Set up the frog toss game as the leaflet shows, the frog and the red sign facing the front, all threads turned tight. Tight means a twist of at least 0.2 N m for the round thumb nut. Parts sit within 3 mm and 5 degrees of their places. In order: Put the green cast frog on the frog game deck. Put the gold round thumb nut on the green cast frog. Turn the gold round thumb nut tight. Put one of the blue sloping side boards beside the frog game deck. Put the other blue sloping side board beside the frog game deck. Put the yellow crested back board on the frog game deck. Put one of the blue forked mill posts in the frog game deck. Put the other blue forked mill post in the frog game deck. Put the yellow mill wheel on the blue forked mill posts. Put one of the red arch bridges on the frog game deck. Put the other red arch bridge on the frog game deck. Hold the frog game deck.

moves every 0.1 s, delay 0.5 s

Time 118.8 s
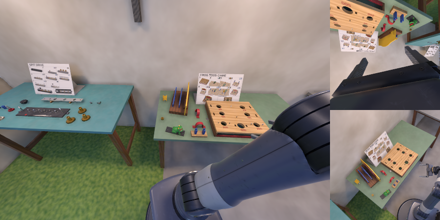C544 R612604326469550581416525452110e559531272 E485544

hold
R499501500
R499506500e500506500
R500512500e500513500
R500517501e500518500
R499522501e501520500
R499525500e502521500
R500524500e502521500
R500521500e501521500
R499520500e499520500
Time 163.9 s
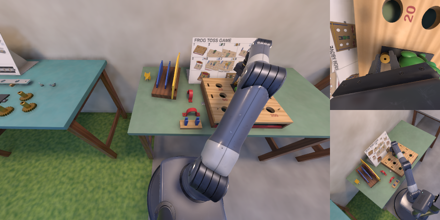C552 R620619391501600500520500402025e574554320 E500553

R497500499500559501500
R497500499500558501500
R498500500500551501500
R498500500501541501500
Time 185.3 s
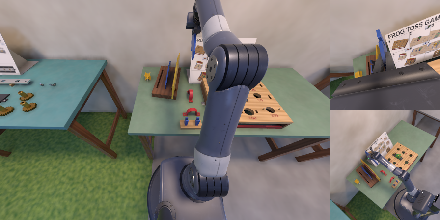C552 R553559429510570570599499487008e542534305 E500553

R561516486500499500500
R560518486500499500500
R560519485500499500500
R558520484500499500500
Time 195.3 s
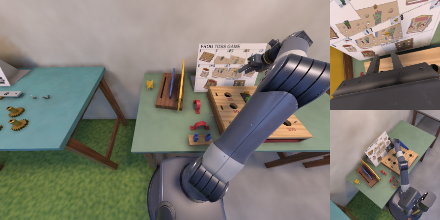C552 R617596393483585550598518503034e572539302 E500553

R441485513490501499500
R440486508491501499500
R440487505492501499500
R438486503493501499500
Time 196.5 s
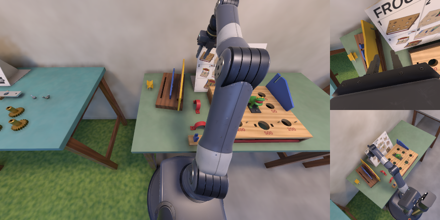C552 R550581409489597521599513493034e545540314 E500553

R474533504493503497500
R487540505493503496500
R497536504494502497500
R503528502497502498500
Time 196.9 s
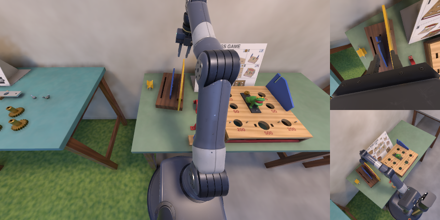C552 R525582410494599512599508488034e534545322 E500553

R505517501499501499500
R503508500499500500500
R501504500
hold
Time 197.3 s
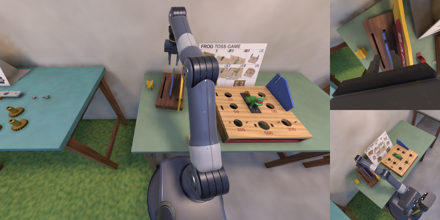C552 R517598412499600502599501484034e529553329 E500553

hold
hold
hold
hold
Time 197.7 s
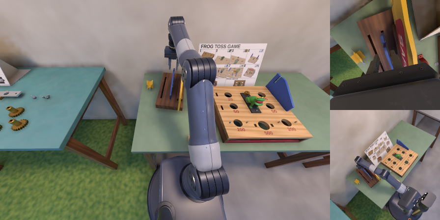C552 R518603413500600500599500483034e529554330 E500553

hold
R503506499
R504514499
R503518499
R502518499
R501513499
R500507499
hold
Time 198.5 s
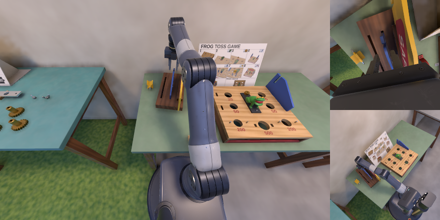C552 R519606413500600500599500483034e529554330 E500553

R501500499
R501499499500501499466
hold
R500499499500500500500
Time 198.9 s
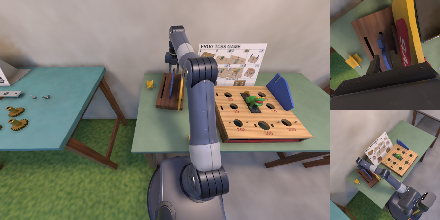C552 R519612413500600500599500483034e529553329 E500553

hold
hold
hold
hold
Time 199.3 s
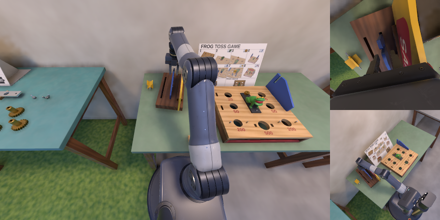C552 R519613413501600500598499482025e529554330 E500553

hold
R501491499
R501483499
R500478498
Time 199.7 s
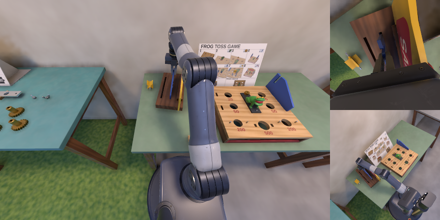C552 R519613413501600500598499483008e529553329 E500553

R500476497
R498473492
R495469486
R492462477500499500500
R492456469500498500500
R493453462500498500500
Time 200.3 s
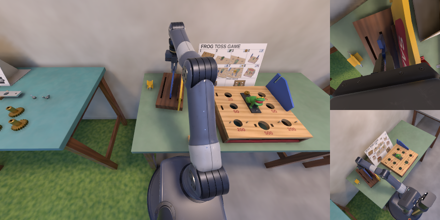C552 R519606413501600500598499483008e529553329 E500553

R495454459500498500500
R502456457500498500500
R509459454500497500500
R521468454500497501500
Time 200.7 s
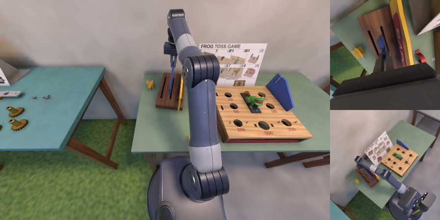C552 R516591405501600500599499483008e528546321 E500553

R532477458500497500500
R545488466499497500500
R553500476499497500500
R557510488499498500500
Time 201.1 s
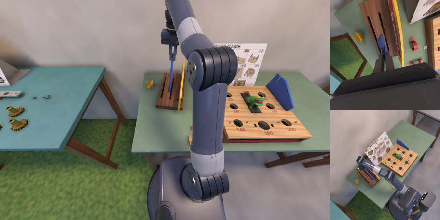C552 R515572387501600501599499487008e530534305 E500553

R559516497500498499500
R559522505500498499500
R558524510500498499500
R556527515500498499500
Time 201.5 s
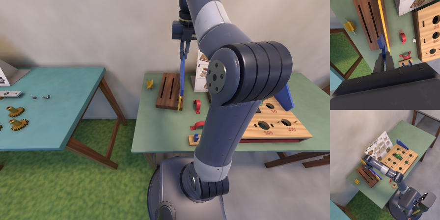C552 R530564371500600501600500492008e537527288 E500553

R554530517500498500500
R548531516
R542532515500499499500
R530528511
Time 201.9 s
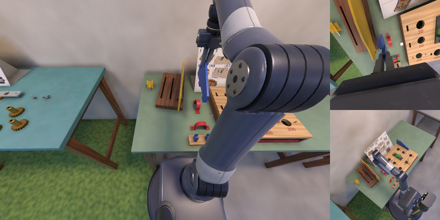C552 R555572369500600501600500495008e543527288 E500553

R519523507
R509515504
R504509502
hold
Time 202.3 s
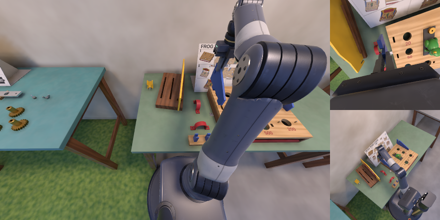C552 R576584375500600500600500497008e550530296 E500553

hold
hold
R500500500
hold
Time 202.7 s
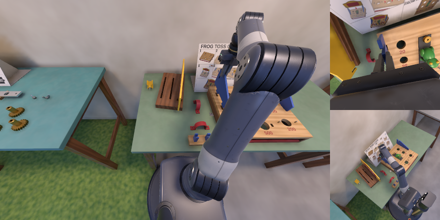C552 R584593378501600501600499498008e552532299 E500553

hold
R500499499
hold
hold
R500503498499499500500
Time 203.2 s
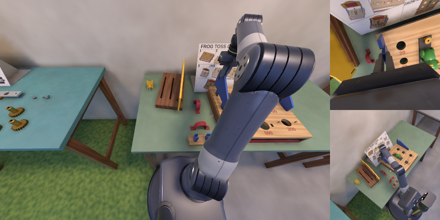C552 R584594378501600501600499498008e553532300 E500553

R500506498499499501500
R500506499
R500506499
R500508499
R500509499
R500507499
R500505499
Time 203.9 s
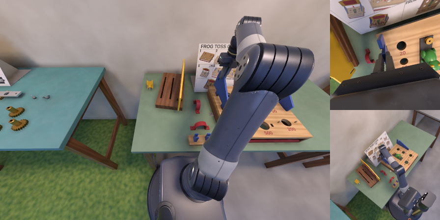C552 R584596378500600500600500499008e553532300 E500553

hold
hold
R500501499500500500515
hold
